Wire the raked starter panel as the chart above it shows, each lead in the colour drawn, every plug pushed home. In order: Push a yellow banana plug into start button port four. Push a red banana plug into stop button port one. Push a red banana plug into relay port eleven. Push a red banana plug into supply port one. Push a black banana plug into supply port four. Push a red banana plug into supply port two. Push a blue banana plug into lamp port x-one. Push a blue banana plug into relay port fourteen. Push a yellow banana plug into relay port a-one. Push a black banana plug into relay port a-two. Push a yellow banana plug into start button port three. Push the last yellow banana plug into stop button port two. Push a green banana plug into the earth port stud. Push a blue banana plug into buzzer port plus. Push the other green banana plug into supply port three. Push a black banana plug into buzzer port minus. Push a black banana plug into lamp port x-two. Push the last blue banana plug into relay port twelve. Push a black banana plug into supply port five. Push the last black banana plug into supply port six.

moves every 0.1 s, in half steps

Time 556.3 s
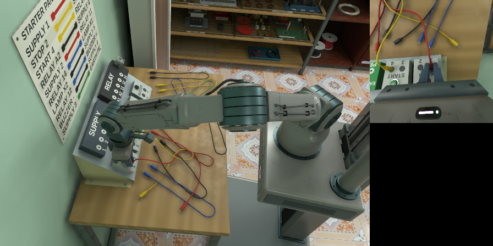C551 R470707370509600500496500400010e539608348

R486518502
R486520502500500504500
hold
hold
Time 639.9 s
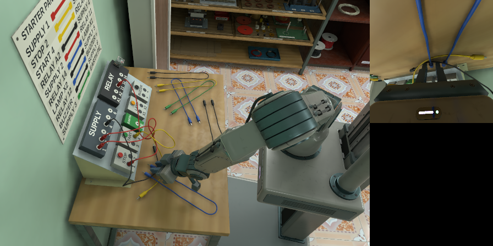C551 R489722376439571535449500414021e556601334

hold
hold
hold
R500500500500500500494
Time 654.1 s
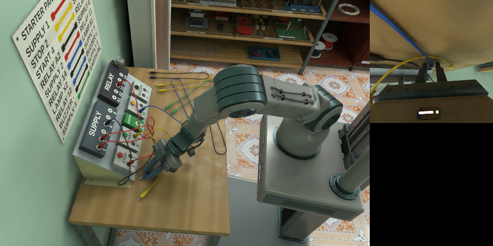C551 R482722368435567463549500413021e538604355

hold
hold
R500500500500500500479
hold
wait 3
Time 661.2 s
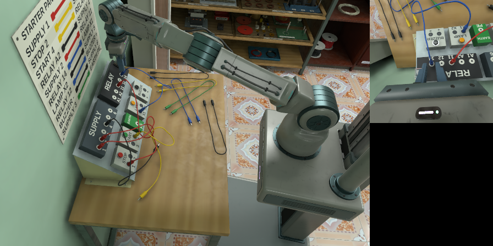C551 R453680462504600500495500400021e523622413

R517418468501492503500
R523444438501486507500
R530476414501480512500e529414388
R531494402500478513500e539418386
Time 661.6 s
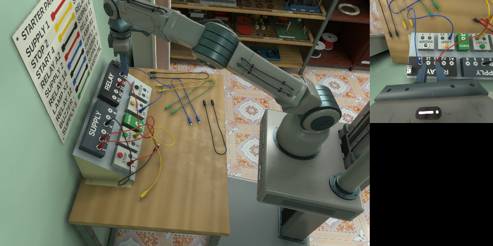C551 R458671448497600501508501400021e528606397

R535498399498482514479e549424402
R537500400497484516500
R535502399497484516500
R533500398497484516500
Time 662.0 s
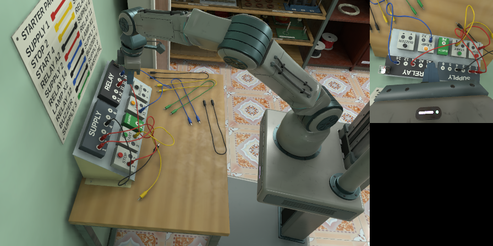C551 R465671426485599497520500402000e541589379

R533500398497484516500e568444451
R533502398495484515500e569450458
R533506398494486517500e568454468
R532512400493486519500
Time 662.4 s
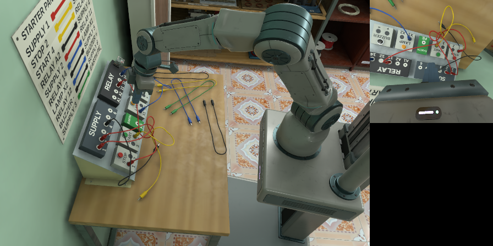C551 R473671404472596491531501405000e556578370

R532516400493486519500
R530524401493486519500
R530532401491486518500
R529540403491484520500e529482514
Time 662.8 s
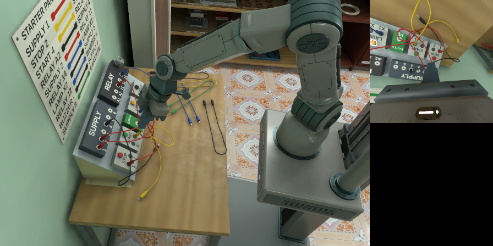C551 R479677382460590482541500409000e568570370

R529544407490484522500e514488518
R525548419491486520500e498494523
R522550431490488517500
R520556434488488516500e473522478
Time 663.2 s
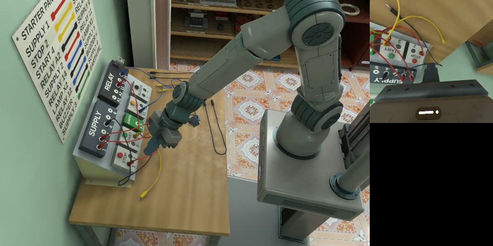C551 R485688365450582471550500413000e568569373

R519564432489486519500e461540442
R517572433488486521500
R510580443487486523500
R498582457488488521500
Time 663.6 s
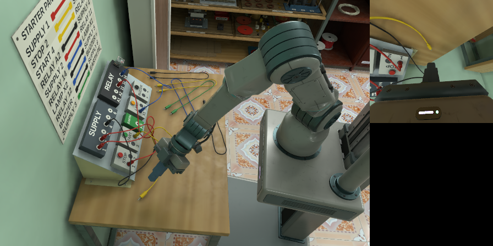C551 R488702353444572460558500418000e557581359

R481574475491492514500
R471560491495496506525
R471542500
R479526501
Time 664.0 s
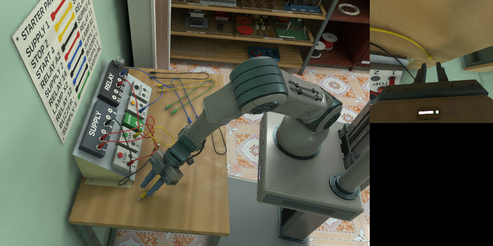C551 R483716349441567455561500421025e546596352

R489512499
hold
hold
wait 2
R500502500
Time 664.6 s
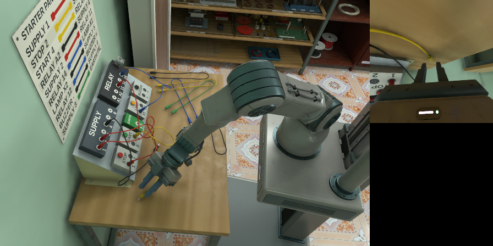C551 R482717349441567455561500420025e544598352

R501506503500496500500
R501510503
R499510502500496500500
R500510500
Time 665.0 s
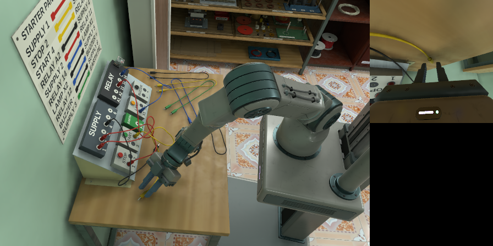C551 R482719350442567453563500422025e543599352

R500512500
R500512500
R500512500
R500512500
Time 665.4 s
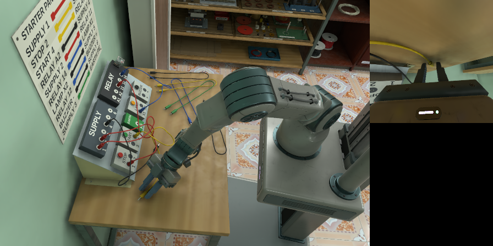C551 R482722350442567453563500422025e541602351

R500512500
R500510500
R500500500
hold
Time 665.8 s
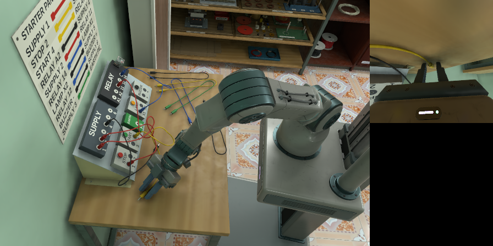C551 R482722350442566453563500422025e541603351

hold
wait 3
R500500500500500500475
hold
hold
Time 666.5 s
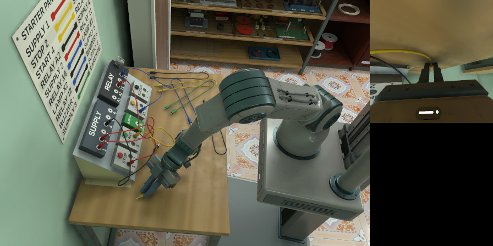C551 R482722350442567453563500422010e541603351

hold
hold
hold
hold
R512474499
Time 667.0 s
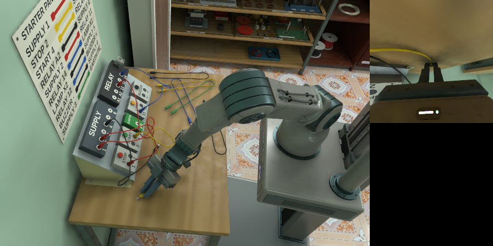C551 R482722350442567453563500422010e541603351

R522446500501502498500
R536422504504502497500
R540410510505504494500
R523406522510510485500
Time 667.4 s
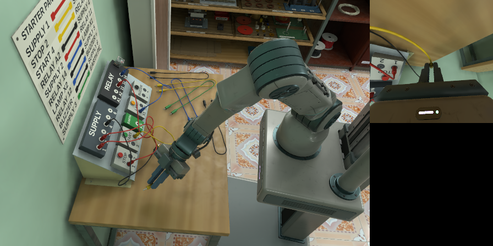C551 R489705351443570457561500421010e553587354

R501408540513514477500
R487424547513514477500e560428582
R482440547513512482500e542452575
R481448544512512484500e531468550
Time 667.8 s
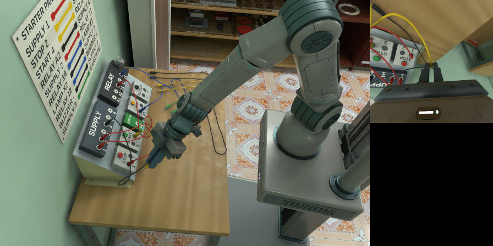C551 R487689360451582470553500415010e567571370

R479452548510512485500e524482514
R477456553510514483500e518496482
R477458558509514480500e508504470
R473458571511516477500e492512474
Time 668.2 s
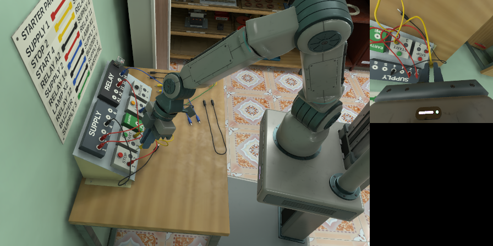C551 R482679372460590480544500410010e570569369

R467460588513520473500
R461468599511522472500
R461478601511522472500
R459488604508522473500
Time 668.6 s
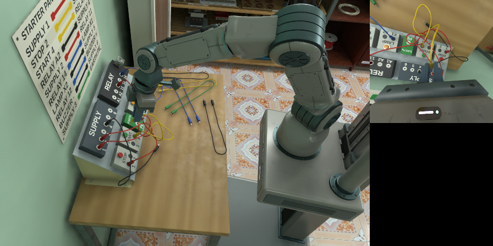C551 R473673393478597493529500404010e561576366

R459496604508522475500e413560511
R457500604505524476500e411566524
R457502599504524478500e414572541
R456502601503526479500e417576558
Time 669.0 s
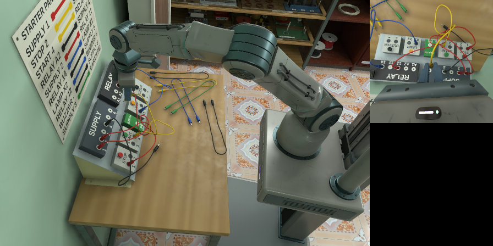C551 R464673415495600500512500401010e542590371

R455504598501528480500e422580571
R459522576501524485500
R466544548500516491500
R474548523501508498500
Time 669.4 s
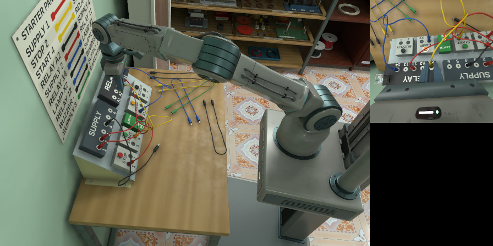C551 R456678429506600500497500400010e528606385

R480540508
R489524499500500500500
R496508498500500500500
hold
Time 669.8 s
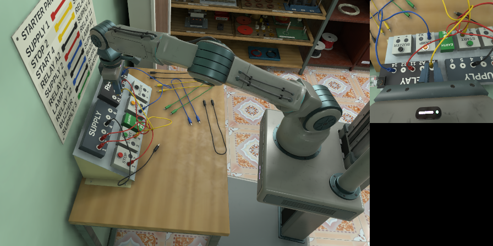C551 R454684430506600500495500400010e525611387

hold
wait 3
R499502502
R497506501
R494510499
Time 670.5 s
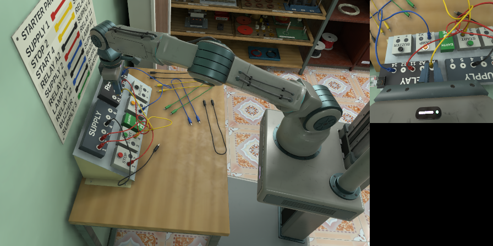C551 R453684430505600500495500400010e525611387

R493510501
R493510501
R493508501
R491510500
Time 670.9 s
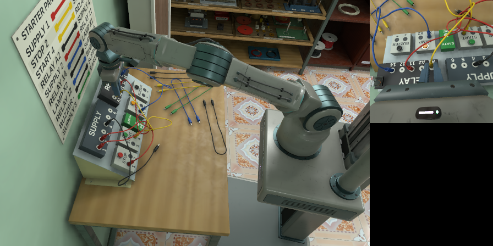C551 R452686430506600500495500400010e524613388

R489514499
R487518500
R482522500
R480526499
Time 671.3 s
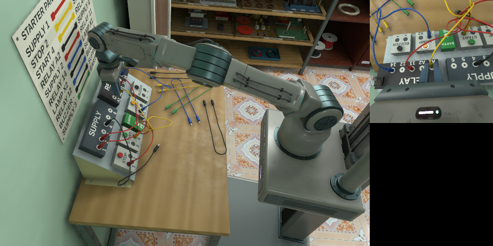C551 R452686431507600500495500400011e523615389

R480530499
R480528499
R480528499
hold
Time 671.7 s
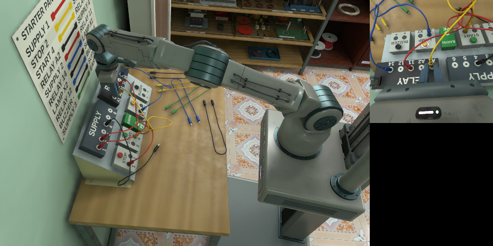C551 R450688431507600500495500400011e522617390

hold
hold
R496506500
R493508501
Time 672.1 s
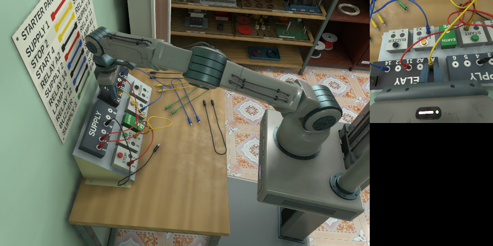C551 R449690430506600500495500400010e522617390

R491512500
R487516500500500500500
hold
R487516500
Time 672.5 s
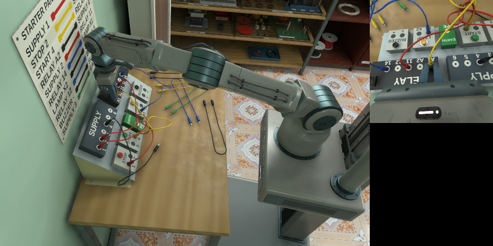C551 R449690430508600500495500400010e521619391

hold
hold
R495506502501500503500
R500498500500500500500
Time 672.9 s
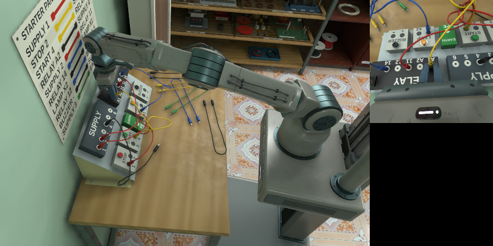C551 R449690430508600500495500400010e522619391

R502496496
R501496494
hold
R501496494
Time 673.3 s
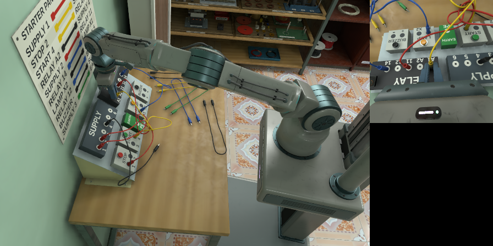C551 R449690430508600500495500400010e522618391

hold
hold
R501498498500500500500
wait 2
R501498498
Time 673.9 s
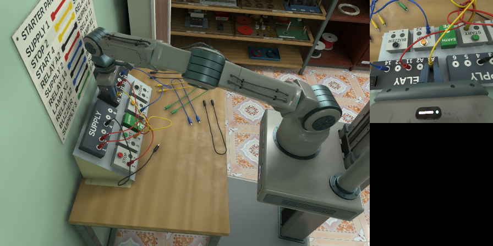C551 R449690430508600500495501400010e522618390

R500500500500500500500
hold
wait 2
R501500498500500500511
hold
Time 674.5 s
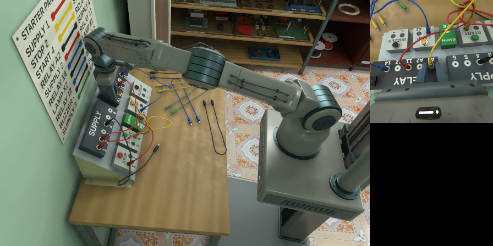C551 R449690430508600500495501400021e522618390

hold
hold
R506494501
R530476501
R549462499
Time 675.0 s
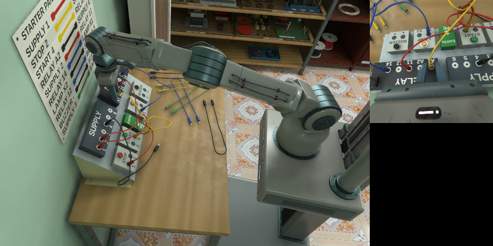C551 R451688430508600500495501400021e523615389

R538472498
R513492500
hold
hold
